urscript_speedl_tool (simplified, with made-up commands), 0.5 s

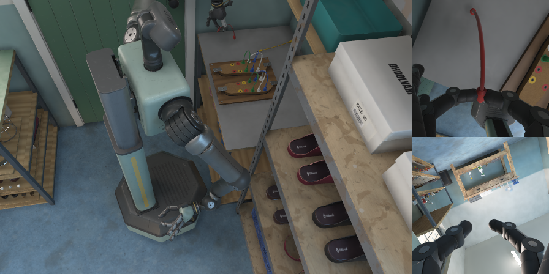R -138 1516 504, -94 7 -33, 30 -30 -91, 22, tips 0 -21 145, 23 103 129, 0 19 147, -23 103 129. L 125 1161 1436, 16 99 -3, 57 -11 -81, 6, tips 0 13 129, 23 -81 144, 0 -10 131, -23 -80 145. Base. Camera 2089, 4 84 54, 100 -4 0

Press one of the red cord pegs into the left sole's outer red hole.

right: speedl(in_tool([-0.001, 0.000, 0.000, 0.00, 0.00, 0.00]), a=5)
right: rq_move(210)
right: set_thumb([0.000, 0.000, 0.000])
right: set_index([0.000, 0.000, 0.000])
right: set_middle([0.000, 0.000, 0.000])
right: set_ring([0.000, 0.000, 0.000])
left: speedl(in_tool([0.078, 0.101, -0.076, -0.23, 0.69, 0.04]), a=5)
left: rq_move(255)
left: set_thumb([0.000, -0.006, -0.006])
left: set_index([0.000, 0.000, 0.000])
left: set_middle([0.000, 0.008, -0.012])
left: set_ring([0.000, 0.002, -0.001])
set_base([0.000, 0.000, 0.000])
